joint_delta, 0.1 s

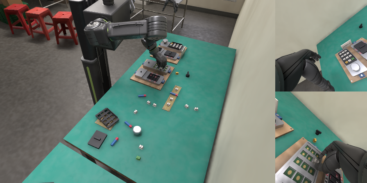R joints 104 -3 -127 120 56 -81 145, 386 28 52, 4 -1 -100, 98 -21 4, 9, tips 13 25 104, 13 55 105, 5 37 57, -9 34 51, -19 33 46. L joints -63 64 91 126 89 -81 10, 328 465 264, 0 0 -100, -100 0 0, 81, tips 13 10 103, 18 -89 104, 3 -90 105, -11 -90 102, -24 -88 86. Torso joints 694. Base. Camera 524 -903 763, -22 66 -72, 95 32 0

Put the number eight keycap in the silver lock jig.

R544515531525542498483501t500499500i500500500m500499504r500500502l501500501 L500500499501499501500500 B500500500
